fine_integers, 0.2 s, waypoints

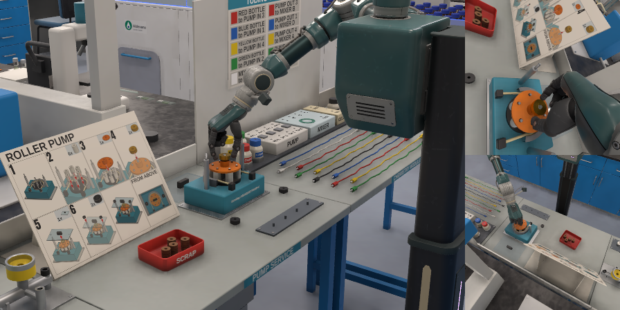R 546 -95 135, -1 -1 -100, 59 81 -1, 22, tips 15 21 124, 15 72 125, 6 43 74, -10 40 66, -21 39 60. Base. Camera -528 1342 768, 55 -76 -33, -81 -59 0
54594,-9465,13458,-9705,-29858,183,2150,1480,2126,12441,1485,7226,12549,635,4327,7399,-970,4008,6556,-2149,3943,5973,0,0,0

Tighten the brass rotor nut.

54460,-9423,13399,-6261,-30766,166,2101,1468,2140,12441,1466,7206,12547,630,4344,7428,-972,4020,6573,-2129,3946,5986,2,3,-1
